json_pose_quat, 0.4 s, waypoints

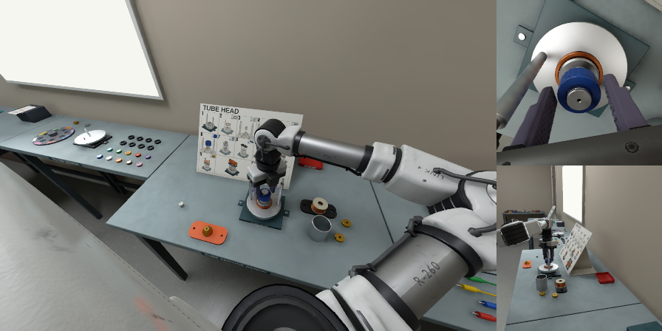R 581 158 97, 0 0 -100, 81 -59 0, 50. Base. Camera 243 39 544, 65 35 -68, 47 -88 0
{"arm": {"position": [0.581, 0.158, 0.097], "rotation": [0.002, 0.890, 0.455, -0.001], "gripper": 0.050}, "base": [0.000, 0.000, 0.000]}

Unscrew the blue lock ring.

{"arm": {"rotation": [0.002, 0.880, 0.474, -0.001], "gripper": 0.011}}
